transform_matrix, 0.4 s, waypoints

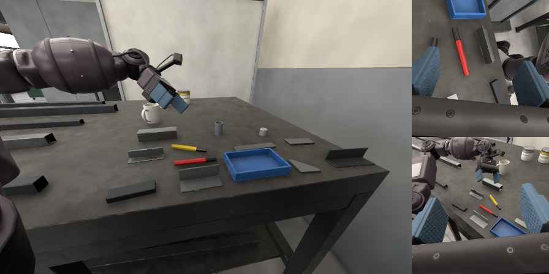R 516 -49 401, 3 100 -7, 99 -3 14, 94. L 563 349 174, 4 -81 -58, -86 -32 39, 94. Head 35 26. Camera 289 53 266, 74 51 -45, 57 -82 0
right matrix: -0.138 0.990 0.035 0.516 0.073 -0.025 0.997 -0.049 0.988 0.140 -0.069 0.401; gripper: 0.094
left matrix: 0.504 -0.863 0.041 0.563 -0.486 -0.322 -0.812 0.349 0.714 0.389 -0.582 0.174; gripper: 0.094
head: 0.603 0.462

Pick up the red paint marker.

right matrix: -0.137 0.990 0.037 0.516 0.073 -0.027 0.997 -0.049 0.988 0.140 -0.068 0.401
left matrix: 0.250 -0.938 0.239 0.581 -0.662 -0.346 -0.665 0.408 0.707 0.008 -0.707 0.155
